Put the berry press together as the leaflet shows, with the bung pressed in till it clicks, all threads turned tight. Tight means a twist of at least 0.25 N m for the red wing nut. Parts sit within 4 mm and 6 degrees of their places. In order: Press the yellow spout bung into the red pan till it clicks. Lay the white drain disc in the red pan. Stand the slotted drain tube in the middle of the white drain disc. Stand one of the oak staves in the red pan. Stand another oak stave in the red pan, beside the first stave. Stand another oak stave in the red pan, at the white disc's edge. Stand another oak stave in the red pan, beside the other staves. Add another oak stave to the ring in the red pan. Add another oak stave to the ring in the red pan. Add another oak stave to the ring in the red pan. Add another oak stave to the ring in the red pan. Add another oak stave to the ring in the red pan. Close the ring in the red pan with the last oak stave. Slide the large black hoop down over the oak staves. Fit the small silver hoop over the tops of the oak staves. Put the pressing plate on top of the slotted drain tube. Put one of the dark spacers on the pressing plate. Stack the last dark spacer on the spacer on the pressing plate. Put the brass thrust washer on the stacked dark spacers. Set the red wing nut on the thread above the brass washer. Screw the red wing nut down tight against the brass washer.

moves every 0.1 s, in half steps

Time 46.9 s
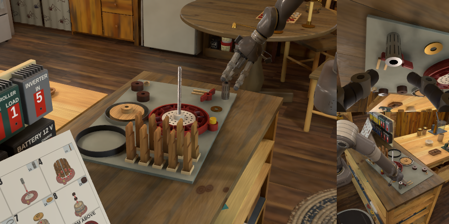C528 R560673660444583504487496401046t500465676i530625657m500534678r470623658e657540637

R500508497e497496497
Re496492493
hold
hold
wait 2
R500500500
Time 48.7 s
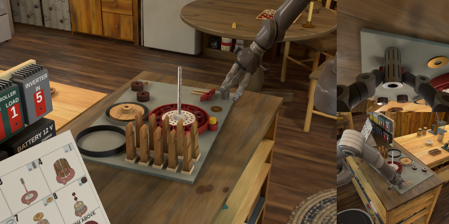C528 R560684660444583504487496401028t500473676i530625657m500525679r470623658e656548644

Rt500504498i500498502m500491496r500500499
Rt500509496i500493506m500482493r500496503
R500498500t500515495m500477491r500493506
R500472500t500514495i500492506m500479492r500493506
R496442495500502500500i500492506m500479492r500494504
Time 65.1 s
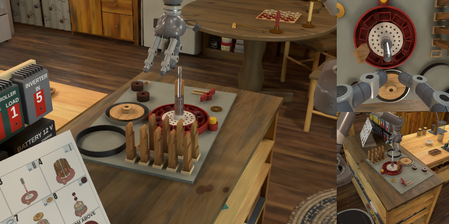C528 R500643605496600493453492412016t500479675i530624657m500519678r470622659e584533574

R447520395500572500500
R447520395500572500500
R447520395501572502500r500503497e482522423
R448520394501572502500e480530419
R447520395498572501500e480536422
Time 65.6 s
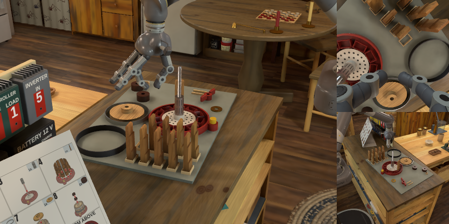C528 R485648576493600497407492463017t500479675i530624657m500519678r470622659e577539554

R448520397498572501500
R448520397500572500500
R449520398500568500500
R452520407501564502500
R465528432501548502500
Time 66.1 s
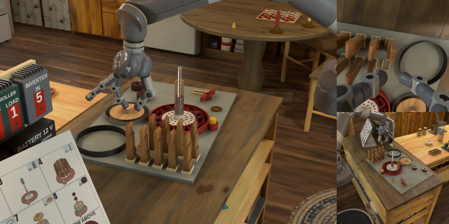C528 R471653549493600503404493527017t500479675i530625657m500519678r470622659e570555535

R484544466498524501500
R495542494
R500522503
hold
hold
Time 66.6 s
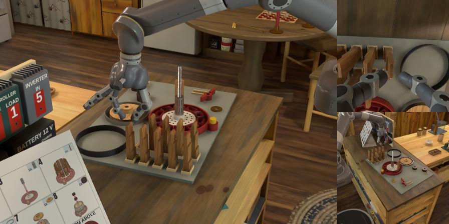C528 R470659547493600502406493533017t500479675i530625657m500519678r470622659e568561532

hold
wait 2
R500502503
R500502503
hold
hold
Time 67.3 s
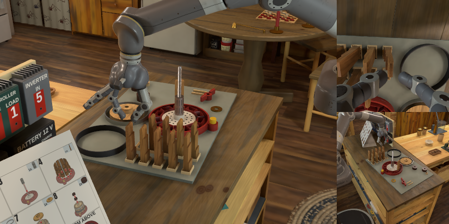C528 R470659547493600502406492532017t500479675i530625657m500519678r470622659e568561532

R502520499e499510490
R500540497500502500500e497516490
R500542497e495514494
R500532500t500503500m500496500r500503497
R500518503
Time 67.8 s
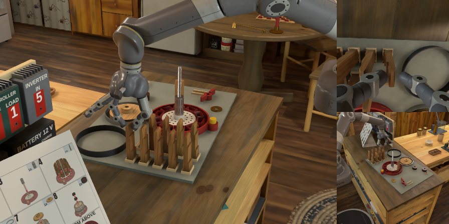C528 R470667547493600502406493533016t500479675i530625657m500519678r470622659e566564531

R501508502t500504500m500496500
R500504500t500504500m500495500r500503497
hold
Rt500504500m500495500
Rt500502499i500499501m500494498r500503497
R500496500t500509496i500494505m500484492r500500499
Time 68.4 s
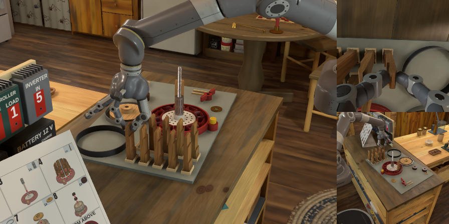C528 R470668547493600502406492533007t500484676i530625657m500514679r470621660e566565531

R500472500t500516492i500493506m500474486r500496503
R501440502t500517492i500492506m500474486r500494505
R504408502500498500500t500517492i500492506m500474486r500494504
R505388503i500492506r500496503
R511382509500496500500i500492505r500496502
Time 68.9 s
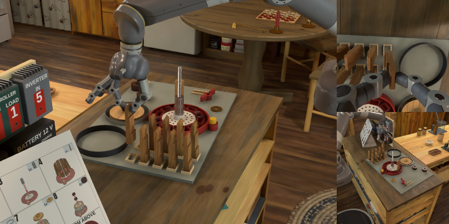C528 R470648547492600502406492532003t500485675i530613666m500512677r470611668e570556533

R517382514500492500500i500492505r500495503e533448514
R530386522502488499500i500492505
R545396530502482499500i500492505r500494504
R565420547500474497500i500492505r500494503
R582448561500466497500i500493504
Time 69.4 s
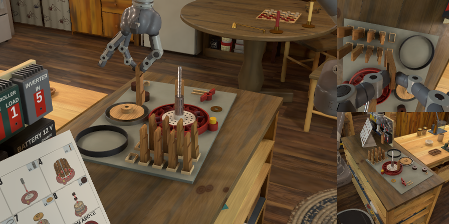C528 R481619555492600502402491518003t500485675i530602673m500512677r470604673e583538538

R591486569500460500500
R594518572500458500500m500474487r500496502
R589532579500458497500e554454541
R580534587502458496500i500499500r500495502
R573536593502458499500
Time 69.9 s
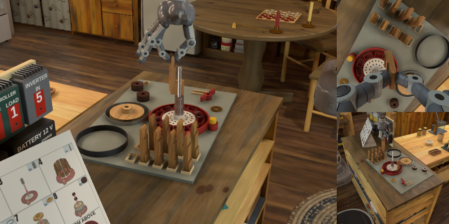C528 R505622576492600498403491478003t500485675i530597676m500512677r470597675e600522550

R565534600502458499500
R555532606502458499500i500498501r500499500
R544534610500458500500
R537534611500458500500e484506543
R533536612502460499500
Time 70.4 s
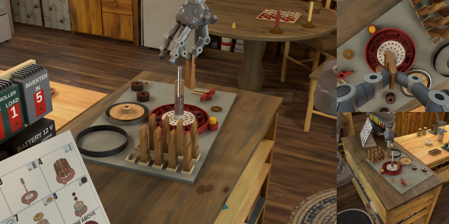C528 R519631605493600495420491441003t500485675i530595677m500512677r470595676e602520564

R526548607502460499500
R518562595500462500500
R504584554500474500500
R491598511501488502500
R485586486e457530500
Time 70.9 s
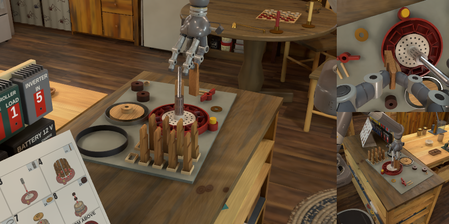C528 R523650624495600493439491421003t500485675i530594677m500512677r470595676e589528575

R487562485
R495534491501500502500
hold
hold
R499500498
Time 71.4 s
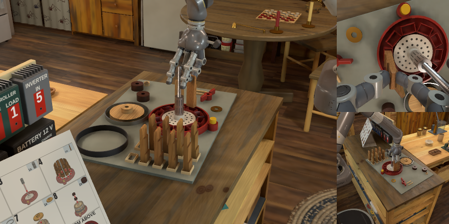C528 R521659622495600493439491421003t500485675i530594677m500512677r470595676e585531575

hold
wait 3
R499502498
hold
hold
hold
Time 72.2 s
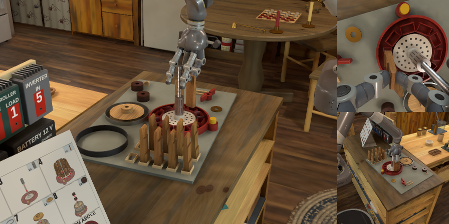C528 R521658622494600493439491421003t500485675i530594677m500512677r470595676e585531575

R503508500499498498500
R504514499
R502518499
R500520500
R500522500
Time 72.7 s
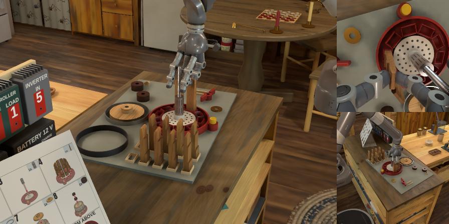C528 R521662621495600493440491421003t500485675i530594677m500512677r470595676e583533576

R500524500
R500516500
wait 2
Rt500513495m500480491
Rt500504498m500493497
Rt500499500m500501500
Rt500498500m500502500
Rt500497500m500503500
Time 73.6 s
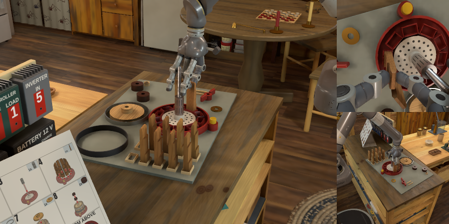C528 R521665621495600493440491421008t500483675i530594677m500514678r470595676e582534576

Rt500497500
hold
Ri500510495m500503500r500510495
R501498502t500498500i500517491m500503500r500517491
R503476503i500521487m500503500r500517491
R507450505500502500500t500498501i500519487r500516489
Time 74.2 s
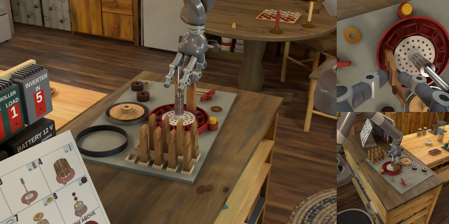C528 R521662622495600493440491421015t500480675i530609669m500518678r470609669e583533576

R516432494500512500500i500513490r500514490
R522430476500524500500i500509493r500511491
R510458438499536498500i500505496r500507494e541468449
R494490405500546497500
R478508389500550497500i500501499
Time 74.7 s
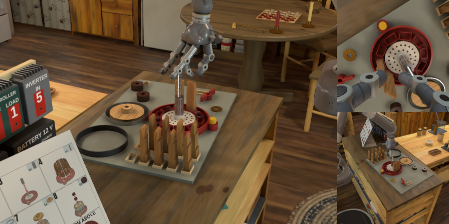C528 R523649606493600495418491444017t500478676i530624658m500519678r470620661e594525566

R473510389502550499500i500501499r500503497
R465510395500552500500r500503497
R454510397500552500500r500503497e491518428
R437510406500552500500r500503497e479530426
R428510414500550500500r500503497e470540431
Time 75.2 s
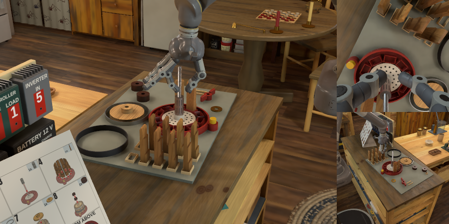C528 R510651578492600499401492490017t500478676i530623659m500519678r470617664e592529546

R419508425500550500500e462550438
R413508433500548500500e457558444
R414512437498544501500r500506495e457560453
R425516446498538501500r500506495
R454530468498524501500
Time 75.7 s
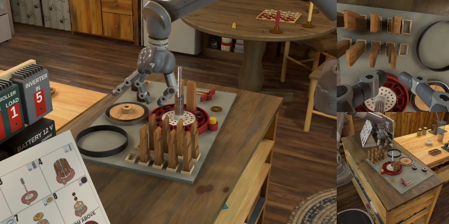C528 R488654561494600502405493530017t500478676i530623659m500519678r470618663e579545531

R482542489r500505496
R498530501500502503500r500505496
Rr500505496
R501502502r500504496
hold
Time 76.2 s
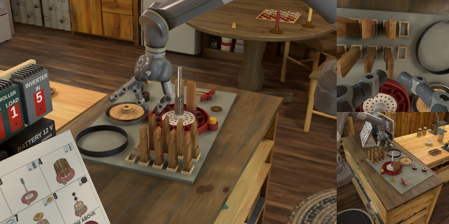C528 R487659561493600503406492533017t500478676i530623659m500519678r470622659e577549530

Rr500503497
Rr500505496
R500512500
R500532500500498500500r500503497
R501542502
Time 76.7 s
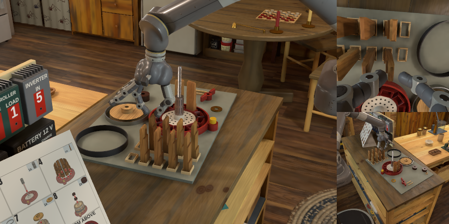C528 R487663561493600503405492532017t500478676i530623659m500519678r470625657e576550530

R501536502
R502524499t500505500m500496500
R502512499
R500504500t500505500m500496500
Rt500505500m500496500
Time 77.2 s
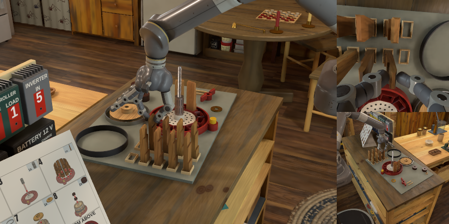C528 R487668561493600503405492532009t500483676i530623659m500515678r470625657e574553530

Rt500505500m500496500
Rt500502500m500499500
Rt500506497i500500499m500490496r500497503
R500488503t500513494i500497503m500480490r500493506
R500460503500498500500t500518491i500493506m500472485
R504448517500478500500i500492506m500473486r500492506e518466518
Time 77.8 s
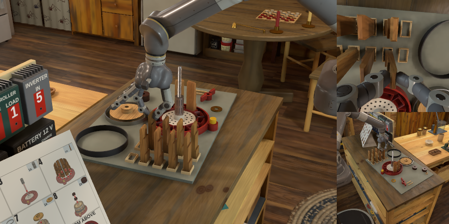C528 R487663561492600503405492531004t500486675i530619662m500513677r470620661e575550531

R509458545500446500500i500491506r500492506e514460546
R513470568500424500500t500517492i500493505m500473487r500492506e506456571
R514472578499416498500i500492505r500492505e507458581
R514474575499414498500i500492505r500492505e505466583
R514474575500414500500r500492505e507472579
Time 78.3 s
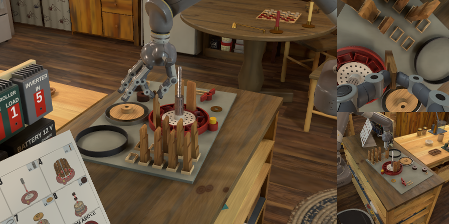C528 R490654578493600497407492464003t500486675i530606671m500513677r470608669e577540549

R513474576498414501500i500494503r500492505e507478576
R514474575498412501500i500495502r500492505
R514474575500412500500
R513474573500414500500i500495502
R513476573499414498500i500495502r500499500
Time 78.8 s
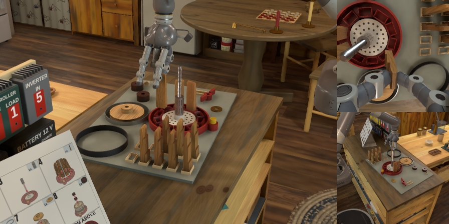C528 R494646598497600492465491407003t500486675i530599674m500513677r470599675e579536569

R513474573502414499500e502502554
R514476575500414500500e501506547
R513488573500412500500r500498501
R512508572500414500500
R509548550500440500500e493520553
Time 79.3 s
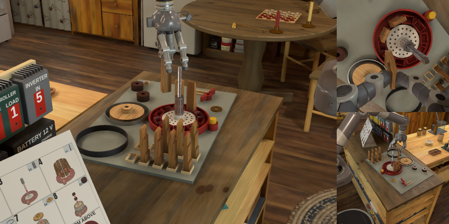C528 R498641619504600492546491412003t500486675i530595676m500513677r470597676e579539584

R505584524500468500500e489526549
R502584509e489524539
R501560502e494516526
R502530499500500500500e499506514
R502510499
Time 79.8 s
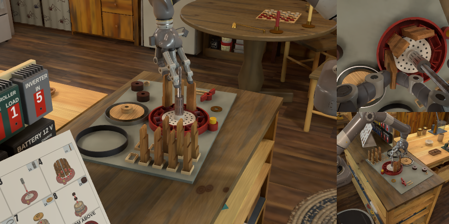C528 R499658622506600493558490419003t500486675i530595676m500513677r470596676e576545594

R499502498
hold
hold
R500508500501500502500
R500514497e507498508
